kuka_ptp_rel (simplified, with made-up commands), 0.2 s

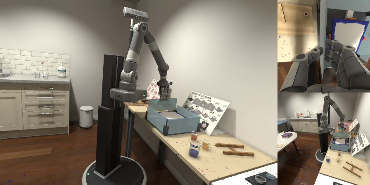R joints -97 7 -33 137 -22 44 96, 253 294 195, 16 -8 -98, 80 -57 18, 0, tips 0 -11 175, 30 10 178, 0 10 178, -30 10 178. Torso joints 811. Base. Camera 797 -1028 516, -51 83 -20, 84 54 10

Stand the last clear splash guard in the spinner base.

PTP_REL {A1 0.19, A2 0.67, A3 0.21, A4 0.29, A5 0.60, A6 -0.69, A7 -0.06}
